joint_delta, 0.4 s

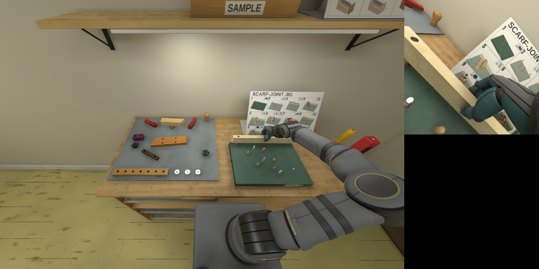R joints 86 53 72 105 -66 30 14, 511 -199 952, 1 -1 -100, 100 -2 1, 17, tips 13 24 104, 21 54 105, 5 54 105. Torso joints 573. Base. Head 0 49. Camera 18 158 1543, 66 0 -75, 0 -100 0

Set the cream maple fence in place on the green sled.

R496502493500496495503485t502516495i498492498m500493498 B500500500
